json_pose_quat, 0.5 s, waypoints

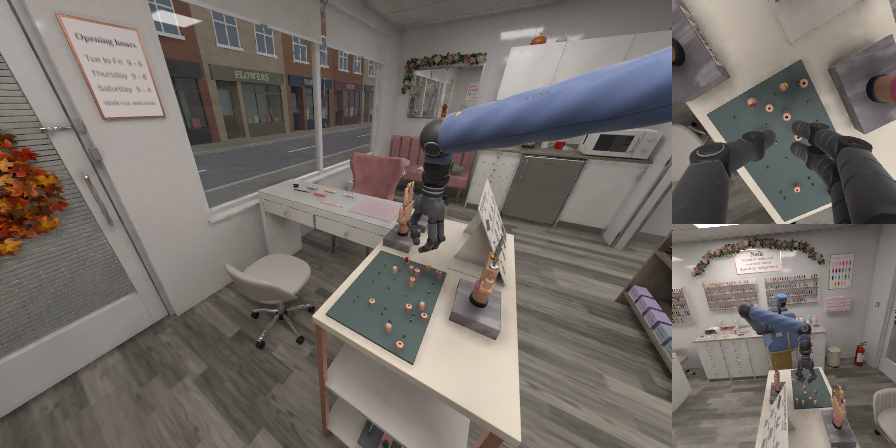R 842 -25 995, 0 0 -100, -73 -68 0, 18, tips 0 -22 176, 15 19 178, -15 19 178. Camera 143 28 1412, 83 30 -47, 34 -94 0
{"arm": {"position": [0.842, -0.025, 0.995], "rotation": [0.002, -0.918, 0.398, 0.001], "gripper": 0.018, "thumb": [0.000, -0.022, 0.176], "index": [0.015, 0.019, 0.178], "middle": [-0.015, 0.019, 0.178]}}

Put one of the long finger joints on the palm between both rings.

{"arm": {"position": [0.842, -0.026, 0.918], "rotation": [0.002, -0.917, 0.398, 0.002], "gripper": 0.019, "index": [0.015, 0.020, 0.178], "middle": [-0.015, 0.021, 0.178]}}
